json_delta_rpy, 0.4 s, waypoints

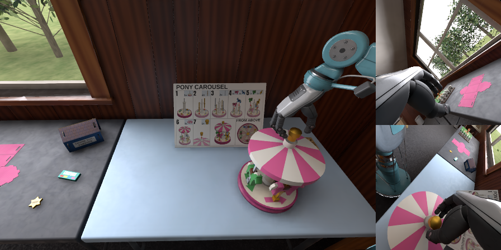R 354 -447 302, -23 -34 -91, 49 77 -41, 42, tips 15 18 125, 21 75 125, 4 76 125. L 388 484 256, 57 31 -76, -67 -36 -65, 38, tips 15 -20 125, 21 -74 126, 4 -74 126. Base. Head -22 41. Camera 136 -31 641, 70 -28 -66, -37 -93 0

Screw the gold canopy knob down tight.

{"right": {"position": {"x": -1.7, "y": -1.4, "z": -0.2}, "rotation": {"roll": 0.0, "pitch": -0.2, "yaw": 51.9}, "grip": 0.45, "thumb": {"thumb_x": 0.1, "thumb_y": -0.1, "thumb_z": 0.0}, "index": {"index_x": 0.0, "index_y": -0.2, "index_z": 0.0}, "middle": {"middle_x": 0.0, "middle_y": 0.6, "middle_z": 0.0}}, "left": {"position": {"x": -0.1, "y": 0.0, "z": 0.1}, "rotation": {"roll": -0.1, "pitch": -0.2, "yaw": -0.1}, "grip": 0.41, "thumb": {"thumb_x": -0.1, "thumb_y": -0.1, "thumb_z": 0.0}, "index": {"index_x": 0.0, "index_y": -0.1, "index_z": 0.0}, "middle": {"middle_x": 0.0, "middle_y": -0.1, "middle_z": 0.0}}, "base": {"forward": 0.3, "left": -0.2, "turn_left": -0.1}}
